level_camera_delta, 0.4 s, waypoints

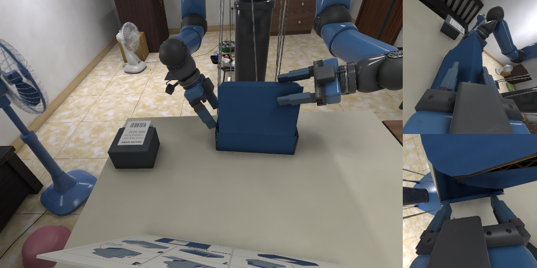R 3 438 598, 44 89 -8, -17 0 -99, 94. L 182 316 517, -89 31 33, 13 -52 85, 52. Base. Camera 1323, -5 65 75, 100 8 0

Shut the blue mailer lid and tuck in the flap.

R503511499500500500500 L505520540453501507497 B500500500
